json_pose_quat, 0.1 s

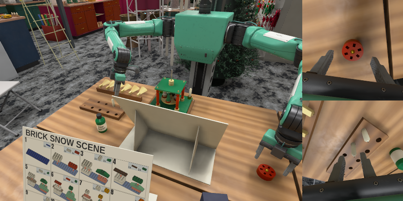R 672 -256 113, 22 -18 -96, 63 77 0, 33. L 716 502 66, 0 0 -100, 30 95 0, 82. Base. Camera 1243 337 606, -69 -44 -57, -52 85 -3
{"right": {"position": [0.672, -0.256, 0.113], "rotation": [0.137, 0.333, 0.932, -0.049], "gripper": 0.033}, "left": {"position": [0.716, 0.502, 0.066], "rotation": [0.002, -0.153, -0.988, 0.000], "gripper": 0.082}, "base": [0.000, 0.000, 0.000]}

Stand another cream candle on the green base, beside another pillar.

{"right": {"position": [0.685, -0.262, 0.102], "rotation": [0.140, 0.376, 0.914, -0.059]}}
